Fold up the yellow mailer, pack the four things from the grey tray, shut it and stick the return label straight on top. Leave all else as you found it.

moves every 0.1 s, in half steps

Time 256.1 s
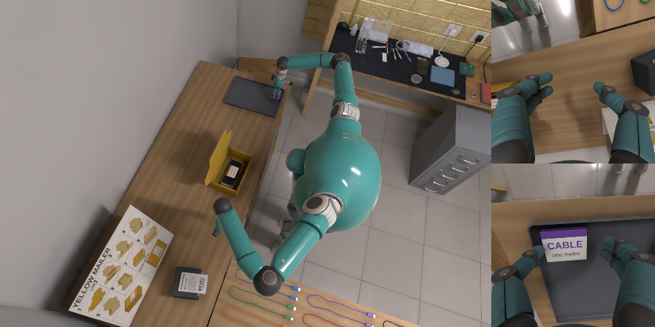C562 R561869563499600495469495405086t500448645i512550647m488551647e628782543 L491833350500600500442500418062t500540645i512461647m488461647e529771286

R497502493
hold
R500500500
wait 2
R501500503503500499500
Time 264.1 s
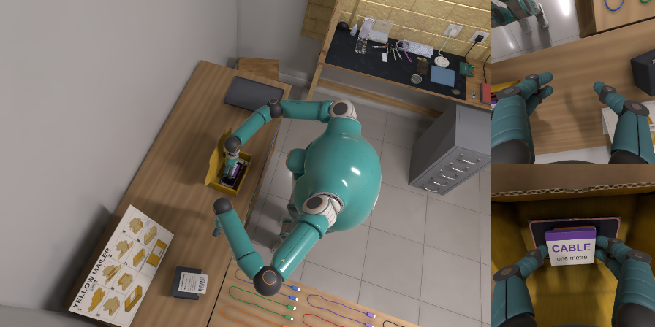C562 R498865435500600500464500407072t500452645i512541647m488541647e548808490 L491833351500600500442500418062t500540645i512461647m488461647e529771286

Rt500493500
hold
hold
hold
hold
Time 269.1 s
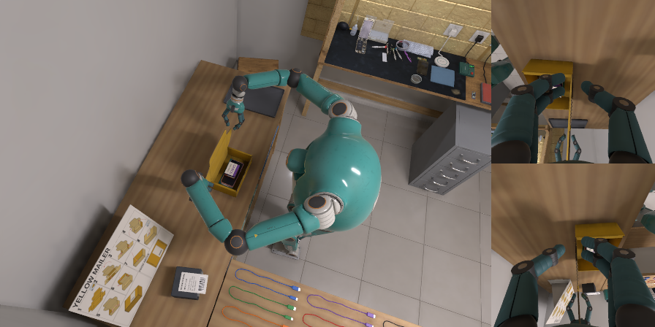C562 R496834479488594468593500463021t500481646i512519647m488519647e572795527 L466833401512594532406500534021t500519645i512481647m488481646e504789322

R486508451t500506500i500495500m500495500 L521508558t500495500i500505500m500505500
R494500482t500506500i500495500m500495500 Lt500495500i500505500m500505500
Rt500506500i500495500m500495500 Lt500495500i500505500m500505500
Rt500506500i500495500m500495500 L501500498t500495500i500505500m500505500
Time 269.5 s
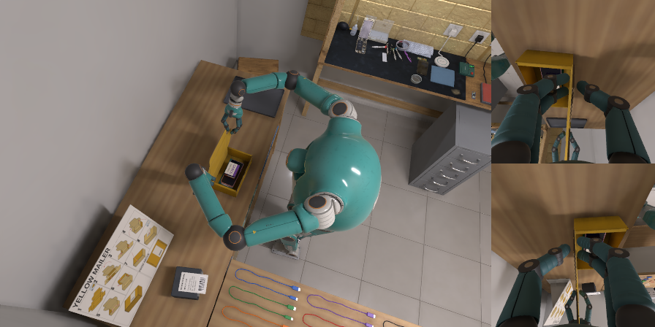C562 R495835475487594468593500463008t500488646i512513647m488513647e568795524 L468834406511594532405500532009t500513645i512487647m488487646e503790326

Rt500506500i500495500m500495500 Lt500495500i500505500m500505500
R500502500500502500500t500506500i500495500m500495500 L500500500500498500500t500495500i500505500m500505500
R504502498500512500500i500495500m500495500 L504500500500488500500t500495500i500505500m500505500
R508500495500524500500t500501500i500494500m500500499 L510500499500476500500t500495500i500505500m500505500
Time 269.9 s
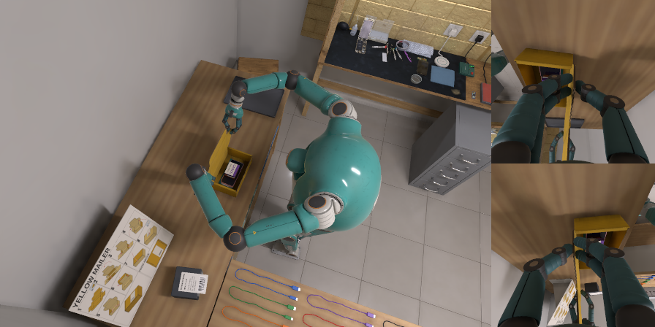C562 R495835474486594469592500460000t500492646i512509647m488510647e569796524 L468834406510594532404500529001t500509646i512492647m488491647e503790325

R513500491500536500500t500512494i500492496m500491496 L515500498500464500500t500494497i500504498m500504498
R516500489498548499500t500524485i500484491m500482490 L519500500502454501500t500483490i500512493m500513493
R516500486497552501500t500532478i500478487m500474487 L521500501502450501500t500473482i500520489m500522488
R515500483497550501500i500479488m500475487 L522498502501452498500t500470480i500521488m500524487
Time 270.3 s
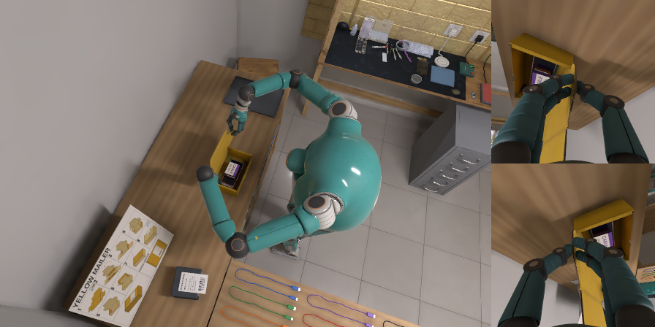C562 R498835472476594476571500430000t500494645i512506646m488509646e573797527 L472834405497594534400500493000t500507645i512495646m488492646e505790319

R514498481498548499500 L523498505501456498500m500524487
R513498480500546500500 L522498509500458500500
R509500478500544500500 L521498511502458501500
R509500478498542499500 L520498513502460501500
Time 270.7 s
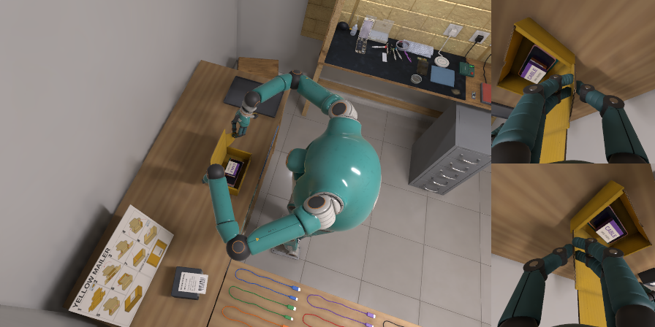C562 R501835469469594485544500410000t500494645i512507646m488508646e573797527 L476834406487594532407500463000t500507645i512494645m488492646e506790317

R508500476498538499500 L520498513500462500500e496494507
R506500475500536500500 L521498515500466500500e493494512
R501498475499534502500 L517498518502468501500
R500498474499532502500 L516500519500468500500
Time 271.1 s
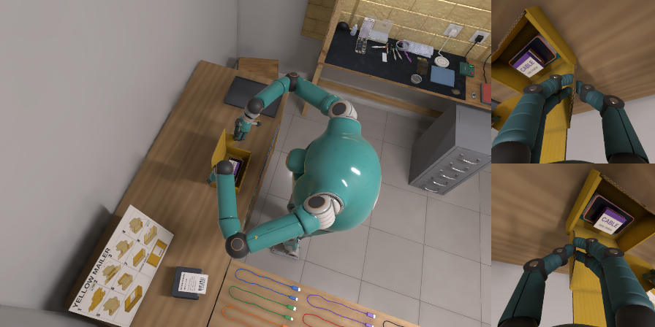C562 R502835464466594494518500402000t500495645i512507646m488506646e569799524 L480834409479594527420500440000t500507645i512494646m488493646e505790319

R499498476500532500500t500529480i500477487m500480489 L513496520500468500500
R498500477500532500500 L513498520500470500500
R495500478498530499500 L513498520500470500500
R493500477500530500500 L512498522500472500500
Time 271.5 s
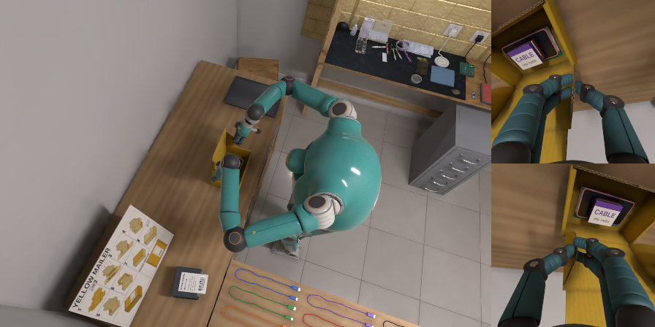C562 R501835461466594500498500400000t500495644i512508646m488505645e564800519 L482834412475594522434500425000t500507645i512494646m488493646e503790325

R490500478500530500500 L507498523502472501500
R490502478500528500500t500528481i500475486m500482490 L506498525502474501500
R492500483500522500500 L503498521500478500500
R494500487501514498500 L502496515500486500500
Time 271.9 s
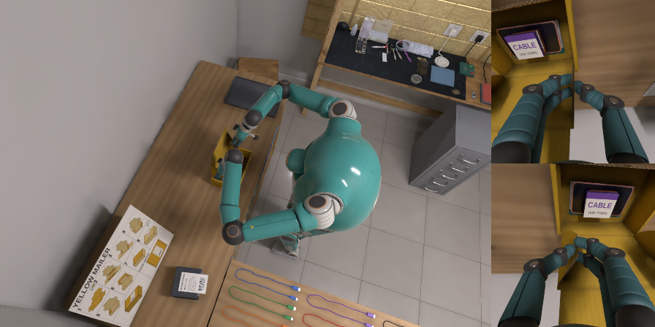C562 R500835457466594508477500403000t500495644i512509647m488504645e559800513 L483834415471594517449500414000t500507645i512493646m488494646e501791331

R496500491i500473485m500484491 L502496508500494500500i500523488m500520489
R498500492500500500500 L501498506
hold
hold
